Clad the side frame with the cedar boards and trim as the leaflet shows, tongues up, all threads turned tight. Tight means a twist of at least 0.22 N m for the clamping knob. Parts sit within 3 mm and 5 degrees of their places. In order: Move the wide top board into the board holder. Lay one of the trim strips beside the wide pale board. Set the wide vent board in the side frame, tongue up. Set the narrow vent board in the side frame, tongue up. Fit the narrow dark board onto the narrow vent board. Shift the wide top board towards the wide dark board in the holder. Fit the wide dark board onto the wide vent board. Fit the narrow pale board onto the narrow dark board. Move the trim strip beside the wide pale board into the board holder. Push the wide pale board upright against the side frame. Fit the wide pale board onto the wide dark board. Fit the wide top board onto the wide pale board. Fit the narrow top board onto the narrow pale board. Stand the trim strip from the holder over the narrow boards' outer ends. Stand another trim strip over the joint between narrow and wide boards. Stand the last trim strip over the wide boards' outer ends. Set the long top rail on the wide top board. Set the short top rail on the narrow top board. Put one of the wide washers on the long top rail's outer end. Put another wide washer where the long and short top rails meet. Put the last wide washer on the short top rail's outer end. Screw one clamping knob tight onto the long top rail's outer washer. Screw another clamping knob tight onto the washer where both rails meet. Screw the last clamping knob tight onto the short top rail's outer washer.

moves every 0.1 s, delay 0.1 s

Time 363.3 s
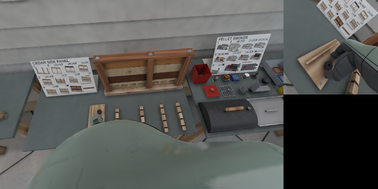C560 R421745324501600500455500590025t520525649i520587650m508552590r487548580e498665241 E476560

R500500500
hold
Rt500502500i500498500
R500500500499500501500t500505500i500495500
Ri500495500
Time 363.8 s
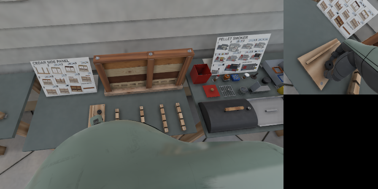C560 R421746324500600500455500590024t520526649i520586650m508552590r487548580e497665241 E476560

R500499500500500500500t499504500i500495500
Rt499504500i500495500
R500500500t500504500i501494500
Rt500501500i500498500
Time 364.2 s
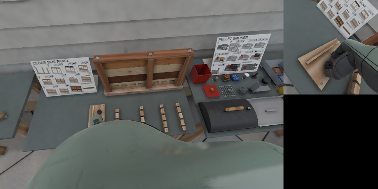C560 R421746324500600499456500590017t519530649i520581650m508552590r487548580e497665241 E476560

Rt501505499i501494499m500500499r500500499
Rt501510497i501490497m500499496r500500496
Rt502513497i502487496
Rt501512497m500500496r500500496
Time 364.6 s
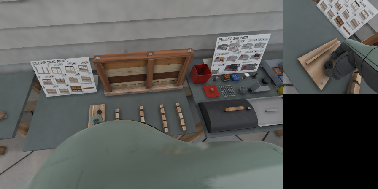C560 R421746324500600499456500590015t519531649i520579650m508552588r487548578e497665241 E476560

Rt501514497i502487497m500500496r500500497
Rm500500496r500500497
R500498500m500500496r500501497
R500488500m500500496r500501497
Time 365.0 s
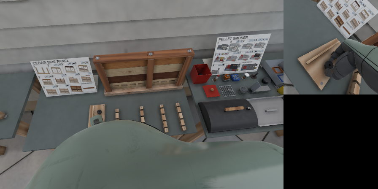C560 R421746324500600499456500590014t519532648i521579650m508552582r487548573e498665241 E476560

R500476502
R501463508500497500500m500500497r500501497
R502456515500494499500
R503455522500491499500t502513497m500501498r500501498
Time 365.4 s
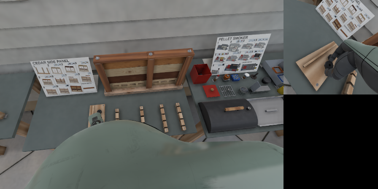C560 R421736326500600500454500589014t519532648i521579650m508552579r487549570e498665240 E476560

R503457528500488500500
R503457530500488500500m500502499r500502499
R503458530500488500500
R503457530500488500500
